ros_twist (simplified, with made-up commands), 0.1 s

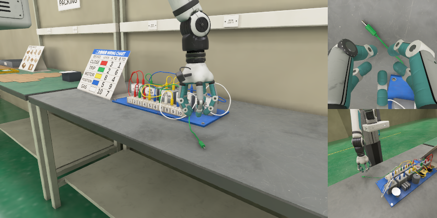R 503 -375 104, 0 -9 -100, 78 63 -5, 38, tips 0 -27 146, 26 -9 147, 16 22 147, -16 22 147, -26 -8 147. Camera -80 -672 302, 77 57 -29, 59 -80 2

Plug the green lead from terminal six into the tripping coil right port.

twist: {linear: {x: -0.014, y: -0.040, z: -0.105}, angular: {x: 0.15, y: 0.17, z: 0.28}}
gripper: {position: 0.039}
thumb: {thumb_x: 0.000, thumb_y: 0.000, thumb_z: 0.000}
index: {index_x: 0.000, index_y: 0.000, index_z: 0.000}
middle: {middle_x: 0.000, middle_y: 0.000, middle_z: 0.000}
ring: {ring_x: 0.000, ring_y: 0.000, ring_z: 0.000}
little: {little_x: 0.000, little_y: 0.000, little_z: 0.000}
